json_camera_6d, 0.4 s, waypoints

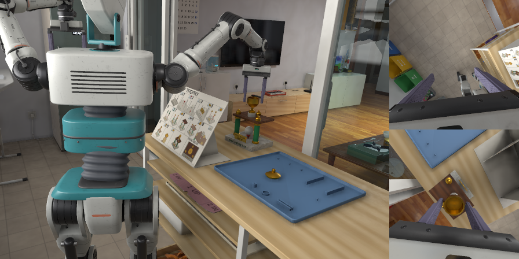R 284 -144 1564, -5 95 32, -98 -10 14, 70. L -578 -328 1487, -5 95 32, 99 1 12, 128. Base. Camera 567, 5 -95 -32
{"right": {"position": [0.284, -0.144, 1.564], "rotation": [-0.168, 0.307, -0.937, -0.984, -0.100, 0.144], "gripper": 0.070}, "left": {"position": [-0.578, -0.328, 1.487], "rotation": [-0.110, -0.319, 0.942, 0.993, 0.009, 0.119], "gripper": 0.128}, "base": [0.000, 0.000, 0.000]}

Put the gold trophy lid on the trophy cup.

{"right": {"position": [0.284, -0.152, 1.560], "rotation": [-0.173, 0.306, -0.936, -0.984, -0.101, 0.149], "gripper": 0.070}, "left": {"position": [-0.578, -0.328, 1.487], "rotation": [-0.110, -0.319, 0.942, 0.993, 0.009, 0.119], "gripper": 0.128}, "base": [0.000, 0.000, 0.000]}
